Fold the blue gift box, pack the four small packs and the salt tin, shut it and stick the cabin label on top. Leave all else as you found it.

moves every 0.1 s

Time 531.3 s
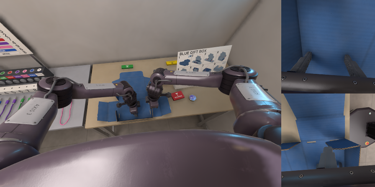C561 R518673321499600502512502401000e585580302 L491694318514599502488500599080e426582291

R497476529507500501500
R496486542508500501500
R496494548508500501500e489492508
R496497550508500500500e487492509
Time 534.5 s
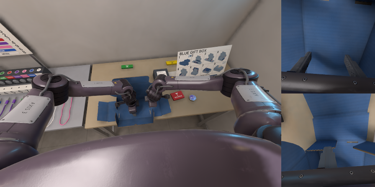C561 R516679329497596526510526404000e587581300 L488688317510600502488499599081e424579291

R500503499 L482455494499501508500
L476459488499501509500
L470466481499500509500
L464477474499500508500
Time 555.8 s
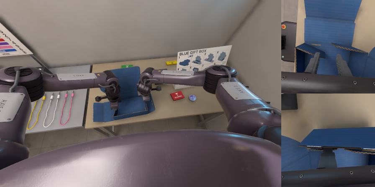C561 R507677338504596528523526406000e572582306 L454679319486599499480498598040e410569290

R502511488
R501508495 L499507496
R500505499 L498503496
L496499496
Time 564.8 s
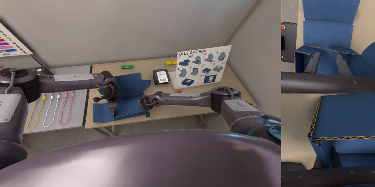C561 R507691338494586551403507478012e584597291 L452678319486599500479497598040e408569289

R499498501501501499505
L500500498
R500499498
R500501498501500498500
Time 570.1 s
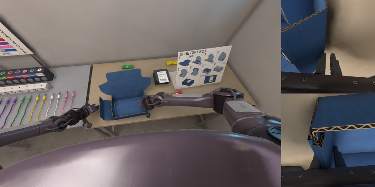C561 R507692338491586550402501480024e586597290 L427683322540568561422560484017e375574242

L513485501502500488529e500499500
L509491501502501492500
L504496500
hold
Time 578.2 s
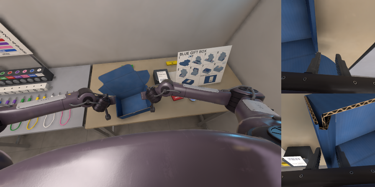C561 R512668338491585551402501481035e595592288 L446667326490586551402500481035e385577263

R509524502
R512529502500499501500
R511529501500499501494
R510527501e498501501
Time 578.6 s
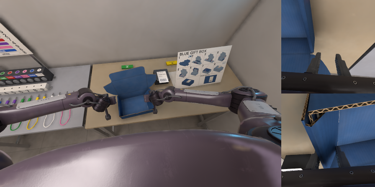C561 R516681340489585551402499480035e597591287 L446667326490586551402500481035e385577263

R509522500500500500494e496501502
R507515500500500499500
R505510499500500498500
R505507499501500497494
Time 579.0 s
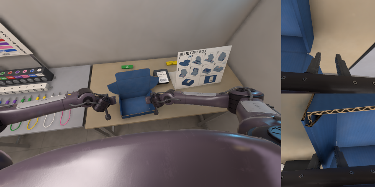C561 R519687340490586551402501480030e596592287 L446668326490586551402500481035e385577263

R507505500501500495500
R506504500501500494494
R504503500501500494500
R502504500501500496494
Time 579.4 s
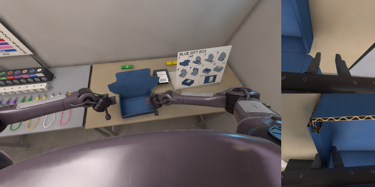C561 R521689341497585552402509480014e594593288 L446668326490586551402500481035e385577263

R501505499
R501506499500500500495
R501507499
hold
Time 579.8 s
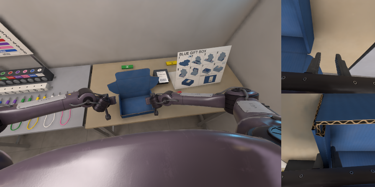C561 R520690342496585553402508480013e594593289 L446668327490586551402500481035e385577264

hold
R502506499500500498496
hold
R502506499500501497507
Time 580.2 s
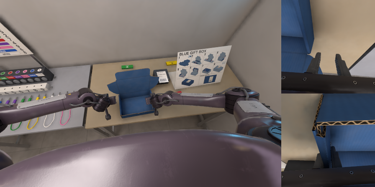C561 R520690341496585553402507480012e594593288 L446668327490586551402500481035e385577264

R502507499
R502508498
R502510498500500497507
R502511498
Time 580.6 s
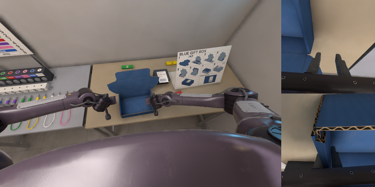C561 R520691341496585553402508480013e593594288 L446668327490586551402500481035e385577263

R502510499500500497507
R502510499
R501512499500501498507
R501513499
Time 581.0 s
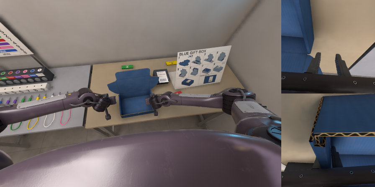C561 R520692342497585552402509480014e592595289 L446668327490586551402500481035e385577264

R501512499500500498507
R502511499501500498500
hold
R501510500
hold
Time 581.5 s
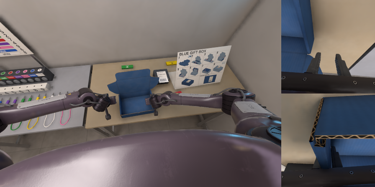C561 R520693342497586551402509480014e592595289 L446668327490586551402500481035e385577264

R501511500502500499507
R501512500
hold
R501512500502500499516
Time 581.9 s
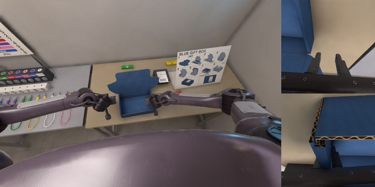C561 R520693342497586551402508480014e592595289 L446668327490586551402500481035e385577265

R501508500502500501500
R500502500502500503522
R500495500501500505500e507493501
R499488500501500507500
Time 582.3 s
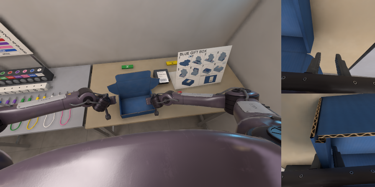C561 R521691340492587549402502480028e594594287 L446668326490586550402500481035e385577263

R499489499
R500494498502500502500
hold
hold
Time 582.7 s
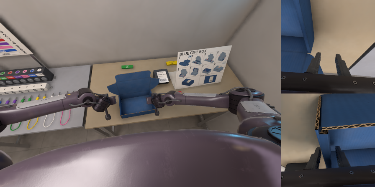C561 R520689341490585551402500480036e596592287 L446667326490586551402500481035e385577263

hold
hold
R500480499 L490499487495506502500
R503460499499499500540 L477498474490513503500
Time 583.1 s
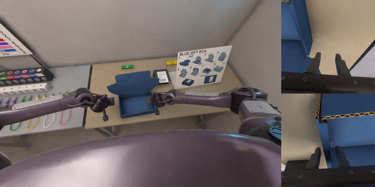C561 R520684340489585551402499480036e597591286 L443667322492588547401497487035e383576261

R515454501497499499540e518481498 L467497466487517504500
R529459503494499497540 L463498461484520505500
R546479508489498496540 L462498460483521506500
R559500510486497495540 L462498461484521506500
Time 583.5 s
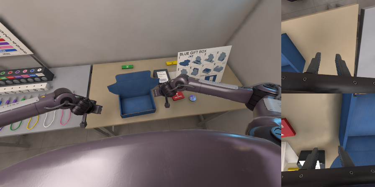C561 R536671343492591540403501477055e607582285 L427666307496596527402490519035e375567250

R566509512485496495540 L467497466486518505500
R566510511484496495540e506486502 L474498472488514504500
R564510509483496494533e499488509 L485499484493508502500
R560511508483496494500 L495500494
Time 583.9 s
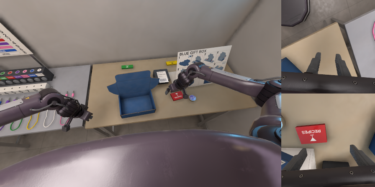C561 R560675348497598519404503471106e610576285 L418666297495599514408490537035e371562242

R545516505484498496500
R528519502487499499500 L500500499500500501500
R512513499492499500500
hold
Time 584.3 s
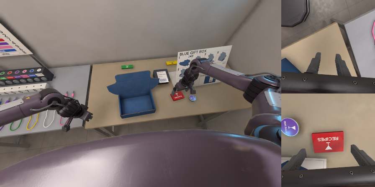C561 R574682349499600500405499468110e604578289 L417666296495599514408490537035e371562242

R500499499 L500499498
hold
R500499499
hold
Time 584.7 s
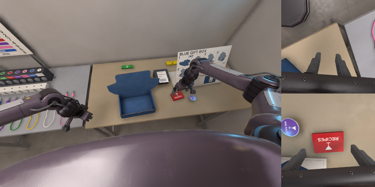C561 R574682349500600500405500468110e604578290 L417666297495599514408490537035e372562242

hold
L500500500
L500500500
hold
hold
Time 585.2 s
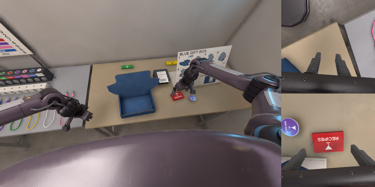C561 R574682349500600500405500468110e604578290 L417666297495599514408490537035e372562242

R500515498500501500500
R500530498
R499531497500501500500
R499524499
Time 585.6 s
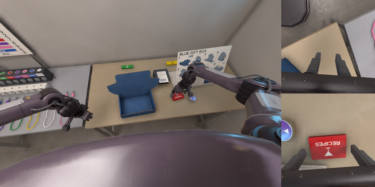C561 R574692349500600500405499470110e600582291 L417666297495599514408490537035e372562242

R500513498
R501503499
hold
R500499498500500500460
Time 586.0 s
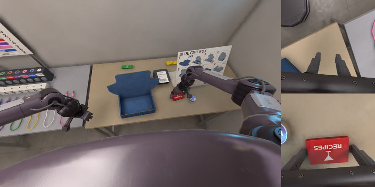C561 R574695349500600500405500470110e598584291 L418666297495599514408490537035e372562242

R500499498500500500460
R500499499500500500460
hold
R500499499500500500460
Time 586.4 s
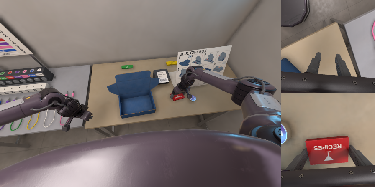C561 R574695349500600500405500470095e598584291 L417666297495599514408490537035e372562242

R500499499501500500490
R500499499501500500490
R500500498500500500490
hold
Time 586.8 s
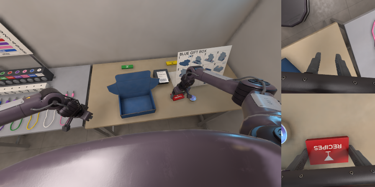C561 R574695349499600500405499470094e598584291 L417666297495599514408490537035e372562242

hold
hold
hold
R496479499503500499500
R489459497505500499500
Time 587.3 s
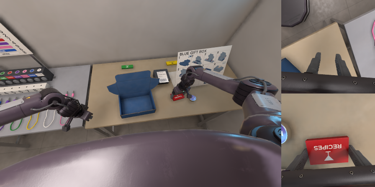C561 R573692348500600501405501470094e600583290 L417666297495599514408490537035e372562242

R474452494506502501500
R458455489506503502500e511487496
R449458488507502503500e504489502
R445461488506502503500e497496506
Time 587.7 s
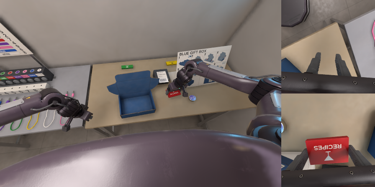C561 R557672345498599512404501473094e607576288 L417666297495599514408490537035e371562242

R442467487506503503500e489503510 Le501498504
R440475485505503503500e481507515
R439490484501502502500e469512521
R438504483497502501500e457517525
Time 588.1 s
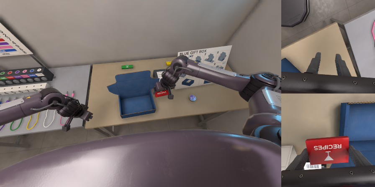C561 R534662340495598518403499476094e599579293 L417666297495599514408490537035e372562243

R437515482496503501500e451519523
R440520482496503501500
R449518485496502501500
R461514487497501501500
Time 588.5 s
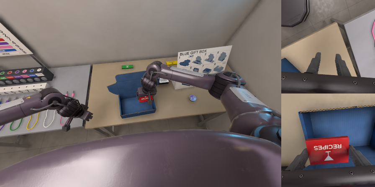C561 R505670332495599511402497481094e579587301 L418666297495599514408490537035e372562242

R479507492
hold
hold
hold
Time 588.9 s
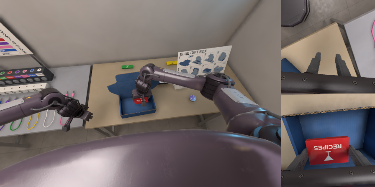C561 R500672330494599511402496481094e574589301 L418666297495599514408490537035e372562243

hold
hold
hold
R502498500
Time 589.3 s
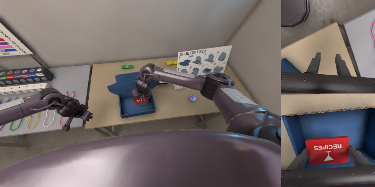C561 R500672330494599510402496481094e574589301 L418666297495599514408490537035e372562243

hold
hold
hold
hold
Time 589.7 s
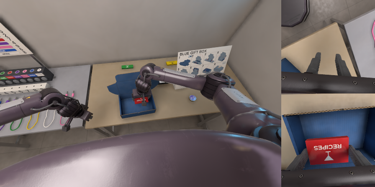C561 R500672330494599510402496481094e574589301 L418666297495599514408490537035e372562243

R501514498498500499500
R501529497496500498500
R501539497495500497500
R502541497495500497500
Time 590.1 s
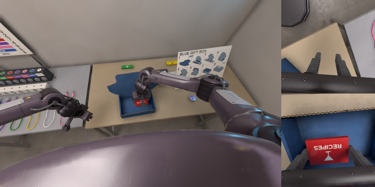C561 R500683330497600505402498481094e569592301 L418666297495599514408490537035e372562243

R502534497495500498500
R502524498497500499511
R502512498499500499500
hold
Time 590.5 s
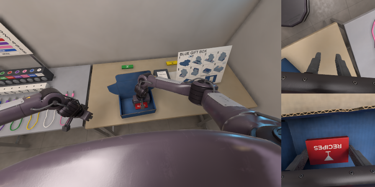C561 R500694329500600500402500481094e563596299 L418666297495599514408490537035e372562243

hold
hold
hold
hold
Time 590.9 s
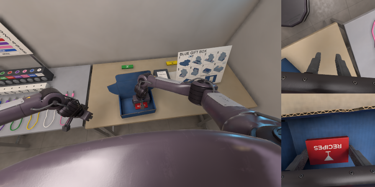C561 R500694329500600500402500481094e563596299 L418666297495599514408490537035e372562243

hold
hold
hold
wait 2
R500479500503500502500e511492504
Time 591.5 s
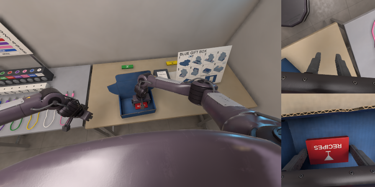C561 R500693329500600500402500481105e563596299 L418666297495599514408490537035e372562243

R501458501505500504490e523486506
R505445502507500504500e530483505
R512442504507499504500e531481504
R529450509506493500500e533470507
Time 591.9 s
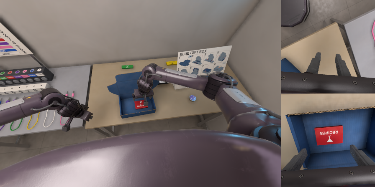C561 R504670331494599511402496479100e576589301 L418666297495599514408490537035e372562243

R547461515505488495500e534456510
R557468517504486493500e536451506
R559471518503486493500e535460497
R559472518503487493500e534465491
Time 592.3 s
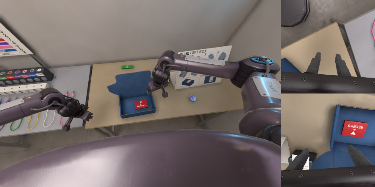C561 R528656339500599517409507460095e592570302 L418666297495599514408490537035e372562243

R559472517504487493500e532467487
R558472517504487493500
R558472518504487493500
R558472518504487493500
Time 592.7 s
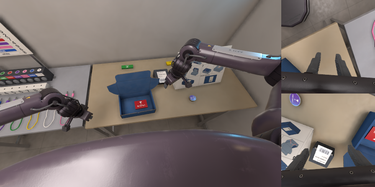C561 R550645347506597523419518445095e607558294 L418666297495599514408490537035e372562243

R558472519504487493500
R557472519504487492500
R557472518504487492500
R557472518504487493500
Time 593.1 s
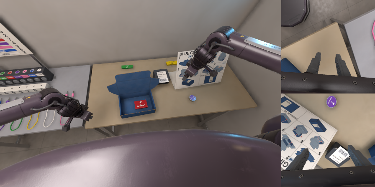C561 R578632357511594531436531430095e617553282 L417666297495599514408490537035e372562243

R556472518504487493500
R550474516503489494500e510492484
R540479512503491495500e507493488
R522488507502494497500
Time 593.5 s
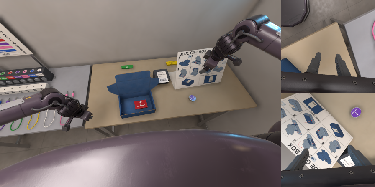C561 R598622364513592538450539422095e622550273 L417666297495599514408490537035e371562243

R507496501
hold
hold
hold
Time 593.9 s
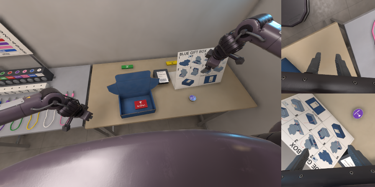C561 R599621364513592538451539422095e623550272 L417666297495599514408490537035e372562243

hold
hold
R499499498
hold
R499499498
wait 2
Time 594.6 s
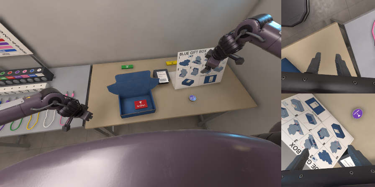C561 R598621364513592538451539422095e623550272 L417666297495599514408490537035e372562243

B501500503
B505501512
B511502524
B516503537
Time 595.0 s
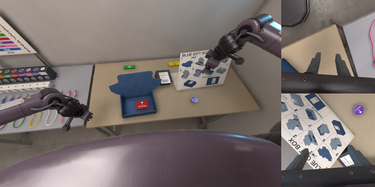C561 R598621364513592538451539422095e622550273 L417665298494599514408489537035e371562244

B521504548
B525505558
R498499499 B529505565
B531506571
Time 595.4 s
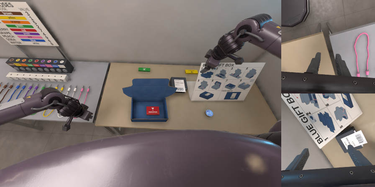C561 R598622364513592538451539422095e622550272 L417666297495599514408490537035e371562243

B531507574
B531507574
B531507573
B530506569
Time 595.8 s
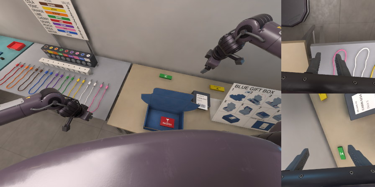C561 R598622364513592538451539422095e621550277 L417666297495599514408490537035e370562240

B528506564
B524505556
B520504546
B515502534
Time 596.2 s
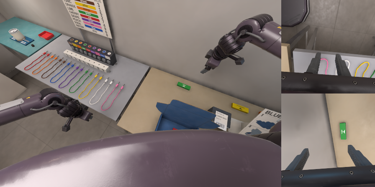C561 R598622363513592537451539422095e624550271 L418666296495599514408490537035e372562241

B509501522
L501499498 B503501510
hold
hold
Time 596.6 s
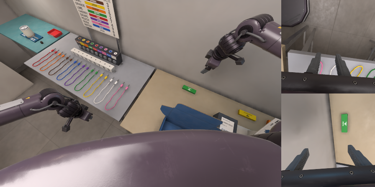C561 R598621363513592538451539422095e623550271 L418666296495599514408490537035e372562242

hold
hold
hold
hold
